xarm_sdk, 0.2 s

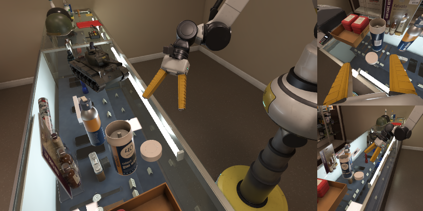R 531 321 173, 8 69 -72, 100 -9 3, 111. Camera 357 782 570, 29 -72 -63, -93 -37 -1
arm.set_servo_cartesian([531.3, 320.7, 172.8, 177.3, -44.2, 87.0])
arm.set_gripper_position(849)

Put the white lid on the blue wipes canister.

arm.set_servo_cartesian([537.7, 355.5, 132.8, 179.1, -44.9, 87.7])
arm.set_gripper_position(850)
